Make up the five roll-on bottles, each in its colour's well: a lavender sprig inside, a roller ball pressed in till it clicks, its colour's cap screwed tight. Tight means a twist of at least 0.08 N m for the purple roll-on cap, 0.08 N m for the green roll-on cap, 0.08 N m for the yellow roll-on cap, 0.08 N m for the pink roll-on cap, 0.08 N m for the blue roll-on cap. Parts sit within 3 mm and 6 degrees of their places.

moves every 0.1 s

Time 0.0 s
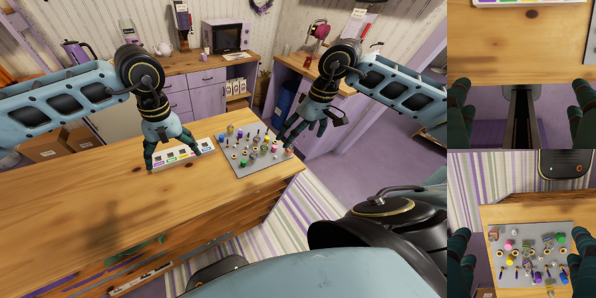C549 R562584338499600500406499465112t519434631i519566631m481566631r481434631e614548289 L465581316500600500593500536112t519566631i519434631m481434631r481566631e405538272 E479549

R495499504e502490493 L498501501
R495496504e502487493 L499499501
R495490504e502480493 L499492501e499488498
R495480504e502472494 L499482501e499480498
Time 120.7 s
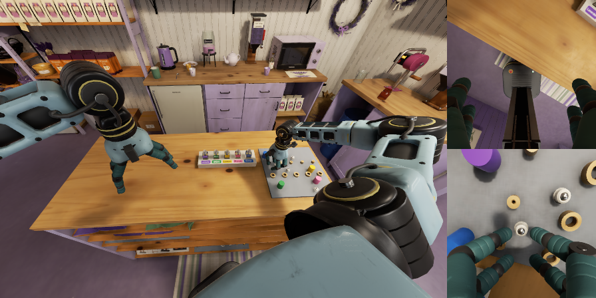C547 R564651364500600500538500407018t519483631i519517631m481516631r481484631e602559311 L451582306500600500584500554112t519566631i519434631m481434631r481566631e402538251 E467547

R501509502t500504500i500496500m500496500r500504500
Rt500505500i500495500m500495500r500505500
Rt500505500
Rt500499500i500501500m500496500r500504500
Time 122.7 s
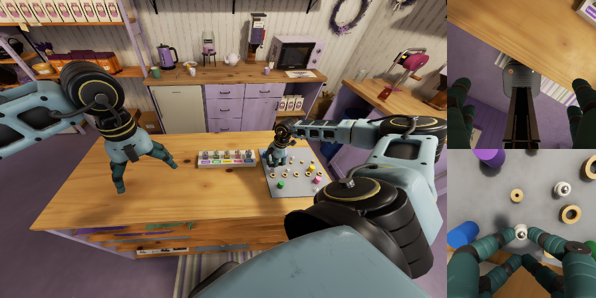C547 R561646364500600500538500407011t519487631i519513631m481506631r481494631e602558311 L451582306500600500584500554112t519566631i519434631m481434631r481566631e401538251 E467547

R452465508
R442468509
R436474509e476519523
R433479510e469520527
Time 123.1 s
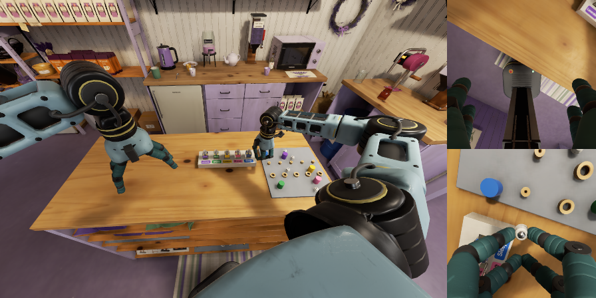C547 R543636366500600500538500407011t519487631i519513631m481506631r481494631e598562315 L451582306500600500584500554112t519566631i519434631m481434631r481566631e402538251 E467547

R431483510
R430486510
R429489510
R428491510
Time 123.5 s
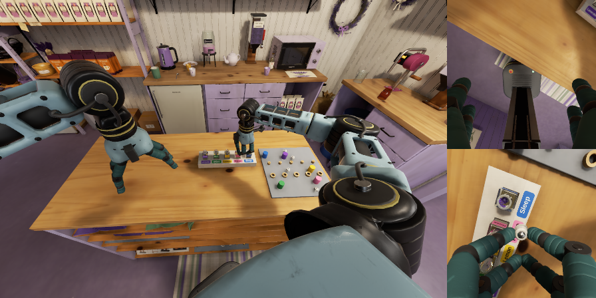C547 R521631369501600500538500407011t519487631i519513631m481506631r481494631e585569325 L451582306500600500584500554112t519566631i519434631m481434631r481566631e402538251 E467547

R428494510
R428496509
R428498509
R428499509
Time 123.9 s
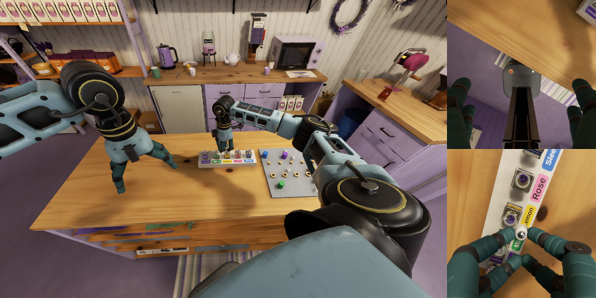C547 R502629371501600499538499407011t519487631i519513631m481506631r481494631e566574332 L451582306500600500584500554112t519566631i519434631m481434631r481566631e402538251 E467547

R429501510
R432504509
R443507508
R457509506
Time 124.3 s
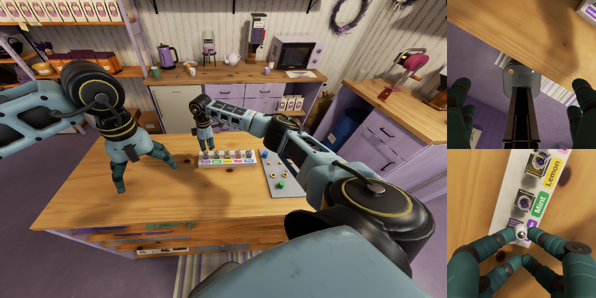C547 R479629374501600499538499407011t519487631i519513631m481506631r481494631e545574334 L451582306500600500584500554112t519566631i519434631m481434631r481566631e402538251 E467547

R474508505
hold
hold
hold
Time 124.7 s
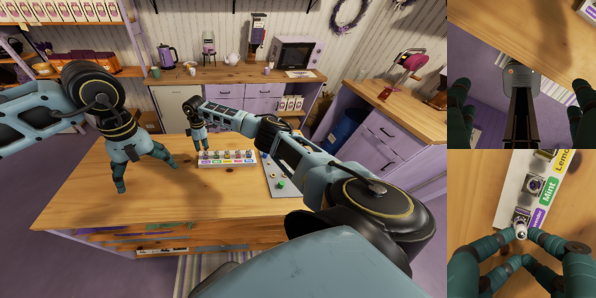C547 R474631374501600500538500407011t519487631i519513631m481506631r481494631e537574333 L451582306500600500584500554112t519566631i519434631m481434631r481566631e402538251 E467547

hold
hold
R499508502
R499514502
R499517502
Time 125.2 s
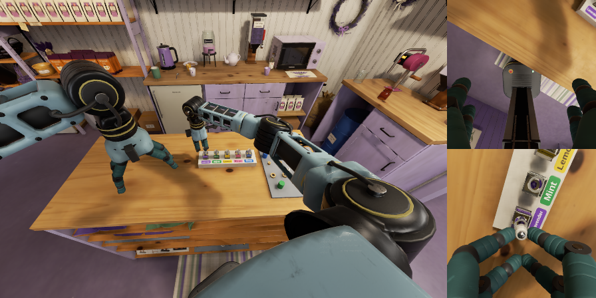C547 R474632375500600500538500407011t519487631i519513631m481506631r481494631e537575333 L451582306500600500584500554112t519566631i519434631m481434631r481566631e402538251 E467547

R500516502t500503499i500494498m500494498r500506498
R499511502499500501500t500501499i500498499m500498499r500502499
Rt500499500i500501500m500501500r500499500
Rt500497500i500503500m500503500r500497500
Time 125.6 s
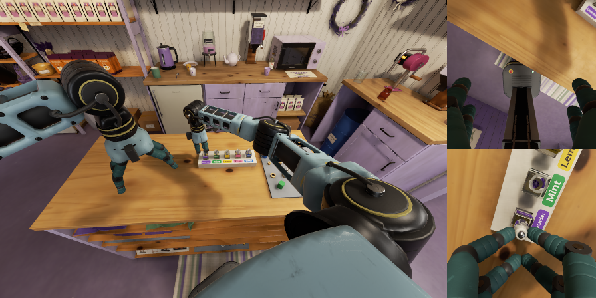C547 R474636375500600500538500407012t519486631i519514631m481507631r481493631e536576332 L451582306500600500584500554112t519566631i519434631m481434631r481566631e402538251 E467547

Rt500495500i500505500m500505500r500495500
Rt500492500i500508500m500512500r500488500
Rt500496500i500504500
Rt500499500m500508500
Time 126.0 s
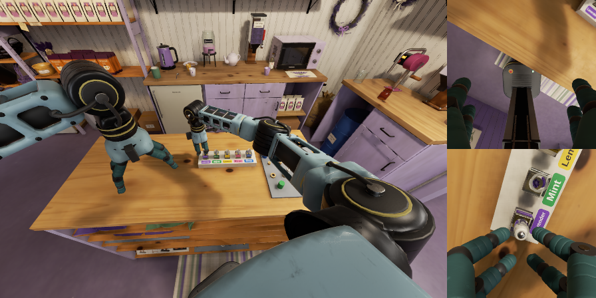C547 R473636375500600499538500407026t519479631i519520631m481516631r481484631e536576332 L451582306500600500584500554112t519566631i519434631m481434631r481566631e402538251 E467547

hold
hold
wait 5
R501491501
R505481500t500498500i500502500m500502500r500498500
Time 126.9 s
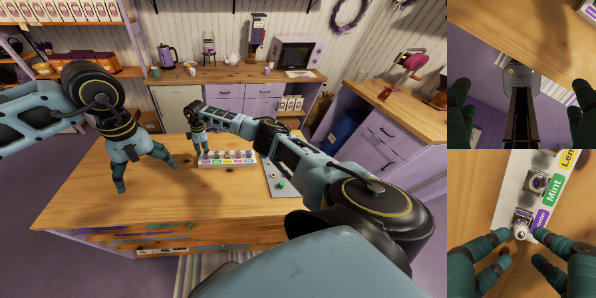C547 R474635374500600499538500407025t519480631i519520631m481520631r481480631e536576332 L451582306500600500584500554112t519566631i519434631m481434631r481566631e402538251 E467547

R522476494
R541478488m500502500r500498500
R559486481
R569493478
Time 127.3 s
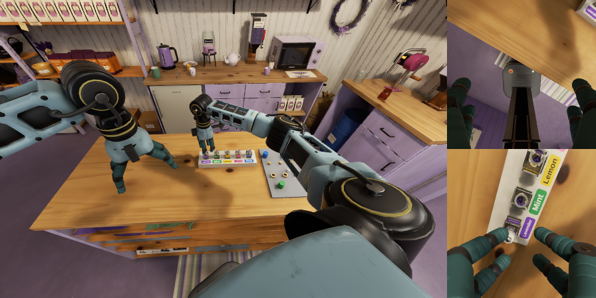C547 R483628371499600500538500407028t519478631i519522631m481522631r481478631e550575334 L451582306500600500584500554112t519566631i519434631m481434631r481566631e402538251 E467547

R573499476
R574503476499500499500
R574506475
R574508475
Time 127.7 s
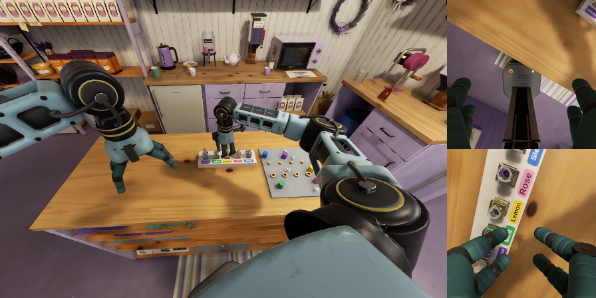C547 R505627364499600501537501407028t519478631i519522631m481522631r481478631e574573329 L451582306500600500584500554112t519566631i519434631m481434631r481566631e402538251 E467547

R574509475
R574510475
R574511476
R574512476
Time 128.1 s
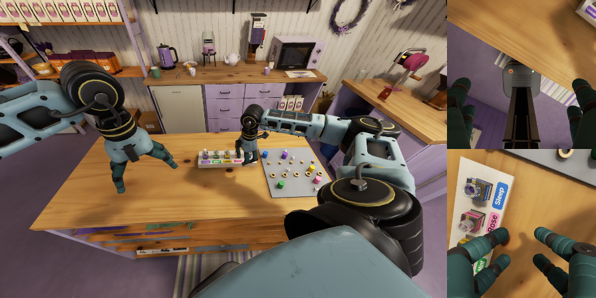C547 R528630356500600501537501407028t519478631i519522631m481522631r481478631e594564319 L451582306500600500584500554112t519566631i519434631m481434631r481566631e402538251 E467547

R574513476
R573513476
R573513476
R573514476e523455453
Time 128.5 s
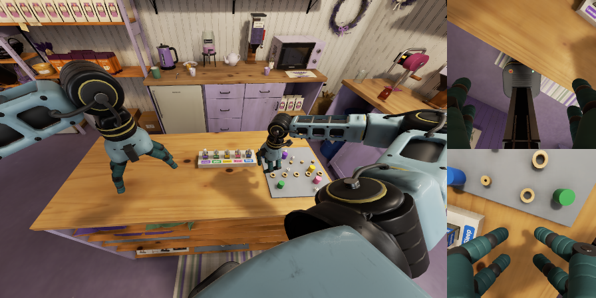C547 R548633349500600500537500407028t519478631i519522631m481522631r481478631e606550305 L451582306500600500584500554112t519566631i519434631m481434631r481566631e402538251 E467547

R573514476
R572515476
R572516476
R572517477500500499500
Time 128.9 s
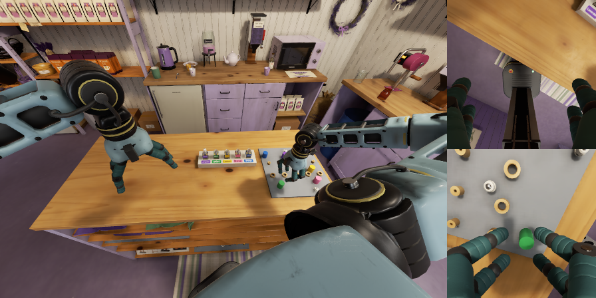C547 R573638340499600500538500407029t519478631i519522631m481522631r481478631e610538293 L451582306500600500584500554112t519566631i519434631m481434631r481566631e402538251 E467547

R572517477
R569518478e503483473
R558518482
R545517486
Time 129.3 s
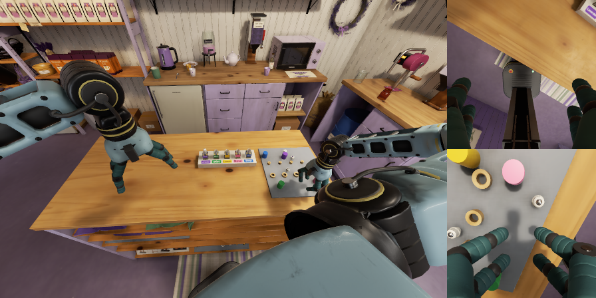C547 R594643333500600500537500407029t519478631i519522631m481522631r481478631e611533285 L451582306500600500584500554112t519566631i519434631m481434631r481566631e402538251 E467547

R528513492
hold
hold
R502502501
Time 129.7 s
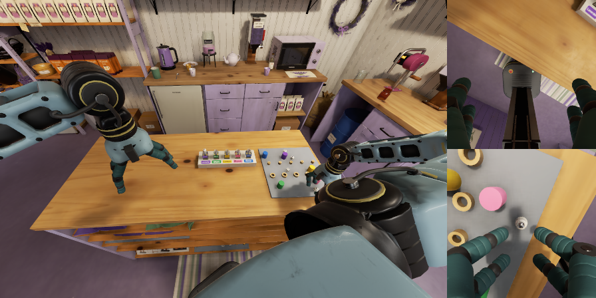C547 R601646330500600500537500407029t519478631i519522631m481522631r481478631e612534284 L451582306500600500584500554112t519566631i519434631m481434631r481566631e401538251 E467547

hold
hold
R500507502t500503501i500497500m500497500r500503500
R500513502t500502500i500495499m500494499r500505499
R500517502t500503500i500497500m500498500r500502500
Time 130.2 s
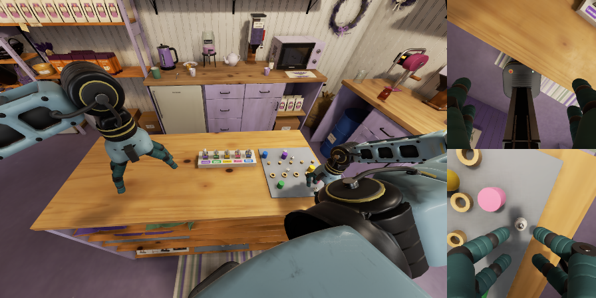C547 R601647330500600500537500407025t519480631i519520631m481520631r481480631e612534285 L451582306500600500584500554112t519566631i519434631m481434631r481566631e402538252 E467547

R501518502t500503499i500496499m500495499r500504499
R501516502t500504500i500497500m500496500r500504500
R501513501t500504500i500496500m500496500
Rt500504501i500497501m500496501r500503501
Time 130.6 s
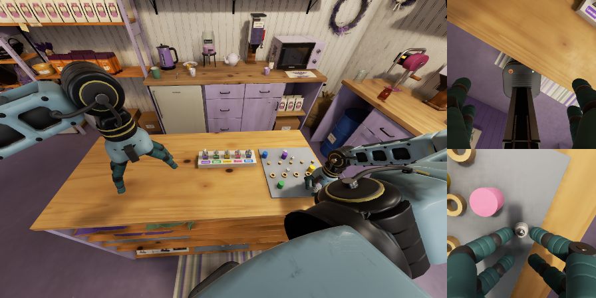C547 R601652330500600500538500407017t519484631i519516630m481515631r481484631e611537288 L451582306500600500584500554112t519566631i519434631m481434631r481566631e401538251 E467547

Rt500504500i500496500m500496500r500504500
Rt500505500i500496500m500495500r500504500
Rt500501500i500500501m500495500r500505500
Ri500501500m500495500r500504500
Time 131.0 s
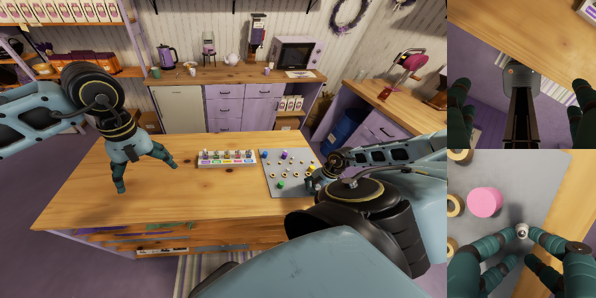C547 R601652330500600500537500407012t519487631i519515631m481511631r481488631e611537288 L451582306500600500584500554112t519566631i519434631m481434631r481566631e402538251 E467547

Rm500495500r500504500
Ri500499499m500495500r500505500
hold
Rt500502499i500498499m500499499r500501499
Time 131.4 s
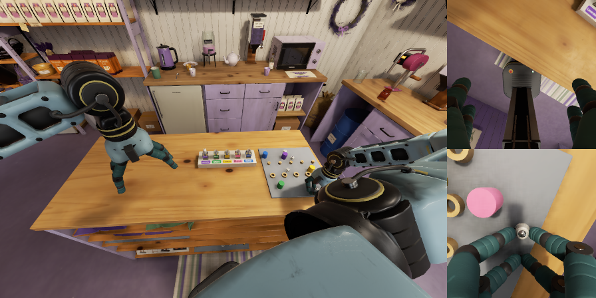C547 R601652330500600500538500407013t519486631i519516631m481506632r481492631e611537288 L451582306500600500584500554112t519566631i519434631m481434631r481566631e402538251 E467547

Rt500505498i500493498m500494497r500505497
Rt500506498i500491497m500492496r500507496
hold
hold
R498493503
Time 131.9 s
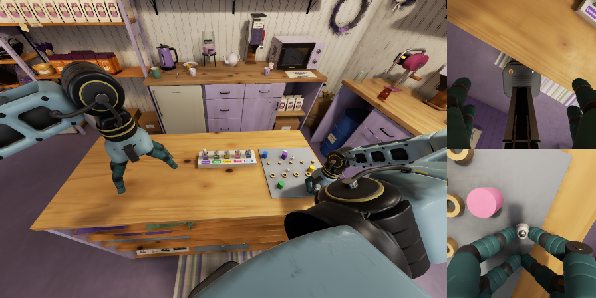C547 R601652330500600500538500407011t519488631i519515631m481505631r481493630e611537288 L451582306500600500584500554112t519566631i519434631m481434631r481566631e402538251 E467547

R492483505500501500500
R477475511500502500500
R460472517
R446474523500502500500e499500503
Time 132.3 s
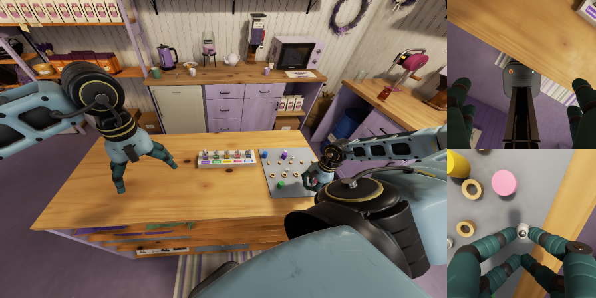C547 R596646332501600500536500407011t519488631i519515631m481505631r481493630e611534287 L451582306500600500584500554112t519566631i519434631m481434631r481566631e401538252 E467547

R438478527500503501500
R434482529
R432485530500503501500
R431487530
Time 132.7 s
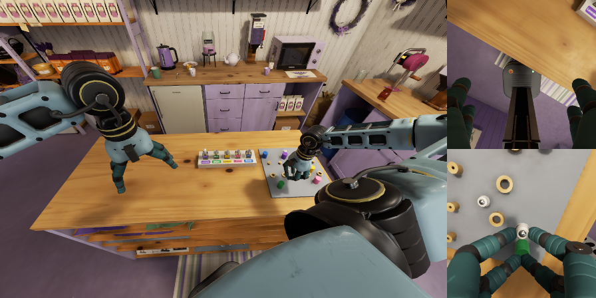C547 R573638342500600500533500406011t519488631i519515631m481505631r481493630e610539292 L451582306500600500584500554112t519566631i519434631m481434631r481566631e402538251 E467547

R430488529500503500500
R430489529500503500500
R430490529500503500500
R430491530500503501500
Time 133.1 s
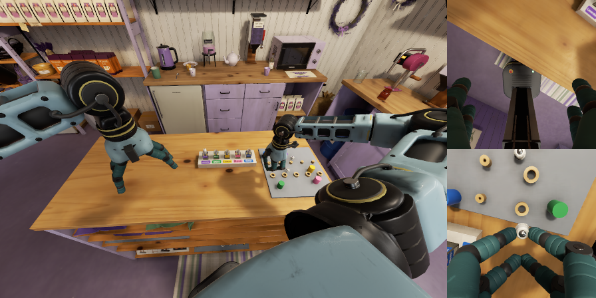C547 R551634350501600500531499405011t519488631i519515631m481505631r481493630e606550305 L451582306500600500584500554112t519566631i519434631m481434631r481566631e402538251 E467547

R430493530500503501500
R429493530500503501500
R429494529500503500500
R429495529500503500500e447534538
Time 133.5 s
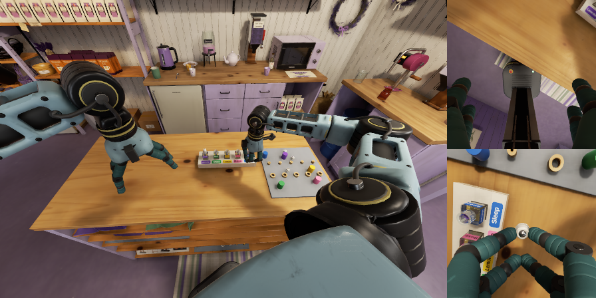C547 R529632359500600499527499404011t519488631i519515631m481505631r481493630e594564318 L451582306500600500584500554112t519566631i519434631m481434631r481566631e402538251 E467547

R429496529501503500500
R429497529
R429497529501502500500
R430499529501502500500
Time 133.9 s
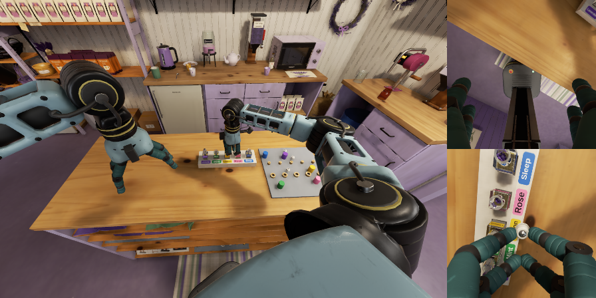C547 R507630368501600499525499403011t519488631i519515631m481505631r481493630e575573329 L451582306500600500584500554112t519566631i519434631m481434631r481566631e402538251 E467547

R433501528501503501500
R443504524501503501500
R456506519
R474506513501502500500
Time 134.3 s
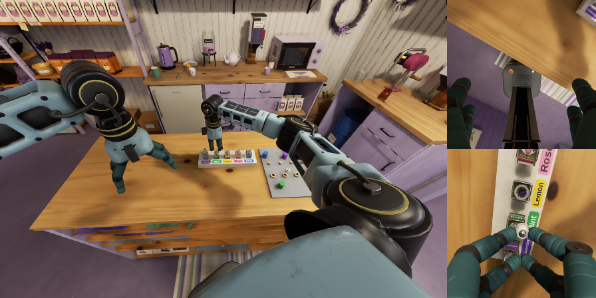C547 R490630374500600499522499402011t519488631i519515631m481505631r481493630e555575333 L451582306500600500584500554112t519566631i519434631m481434631r481566631e402538251 E467547

R487505508501501500500
hold
hold
hold
hold
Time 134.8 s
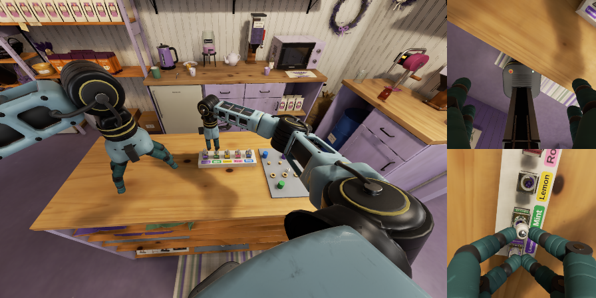C547 R487631376500600500521500402011t519488631i519515631m481505631r481493630e550575334 L451582306500600500584500554112t519566631i519434631m481434631r481566631e402538251 E467547

R499508503
R499514504
R498517504
R499516503t500503499i500494498m500495498r500505498
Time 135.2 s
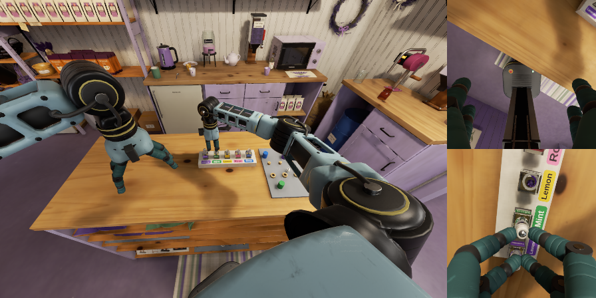C547 R487633376500600500521500402011t519488631i519515631m481505631r481493630e550576333 L451582306500600500584500554112t519566631i519434631m481434631r481566631e402538251 E467547

Rt500501499i500498499m500498499r500502499
R500507502t500499500i500501500m500501500r500499500
Rt500497500i500503500m500503500r500497500
Rt500495500i500505500m500505500r500495500
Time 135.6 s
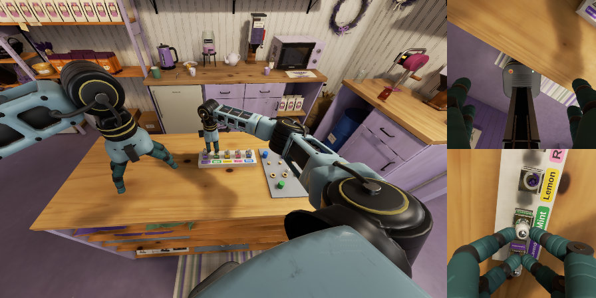C547 R487636376500600500521500402014t519486631i519516631m481507631r481491631e549577333 L451582306500600500584500554112t519566631i519434631m481434631r481566631e402538251 E467547

Rt500492500i500508500m500513500r500490500
Rt500495500i500504500r500490500
Rt500498500i500501500
Ri500498500
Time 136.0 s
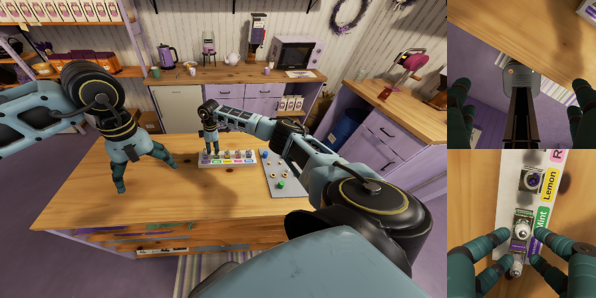C547 R487636376500600500521500402026t519480631i519522631m481518631r481482631e549577333 L451582306500600500584500554112t519566631i519434631m481434631r481566631e402538251 E467547

hold
Ri500499500m500501500
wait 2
R502493501500500501500
R506484500t500498500i500502500m500502500r500498500
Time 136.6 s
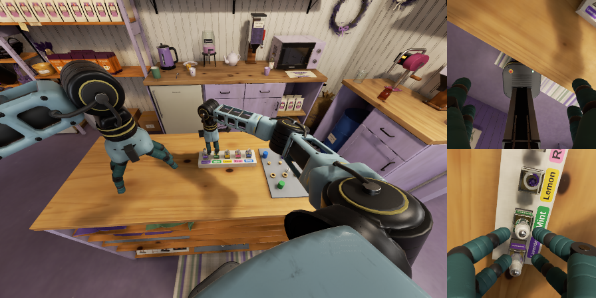C547 R487635376500600500521500402024t519480631i519520631m481520631r481480630e549577333 L451582306500600500584500554112t519566631i519434631m481434631r481566631e402538251 E467547

R523481497500500502500
R542484493499500503500
R559491490498500504500
R568496488498500505500
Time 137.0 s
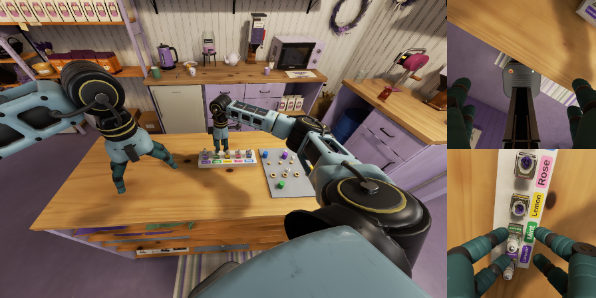C547 R500629374496600500521501402028t519478631i519522631m481522631r481478631e562575332 L451582306500600500584500554112t519566631i519434631m481434631r481566631e402538251 E467547

R572501487498500505500
R573503486498500505500
R573506486498500504500
R573507486498500504500
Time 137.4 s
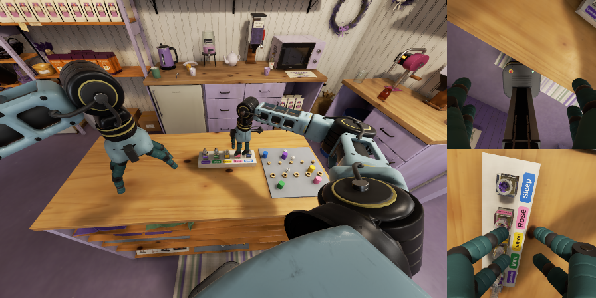C547 R522630369491600499521501402028t519478631i519522631m481522631r481478631e584570325 L451582306500600500584500554112t519566631i519434631m481434631r481566631e402538251 E467547

R573509486498499504500
R573510487498499505500
R573511487498500505500
R573512487498500505500
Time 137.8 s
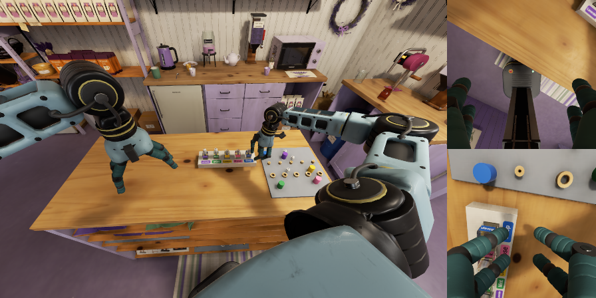C547 R541632365486599498522501402028t519478631i519522631m481522631r481478631e599560314 L451582306500600500584500554112t519566631i519434631m481434631r481566631e402538251 E467547

R572514487498500504500
R572517487498500504500
R569520488499500504500
R565523490499500505500
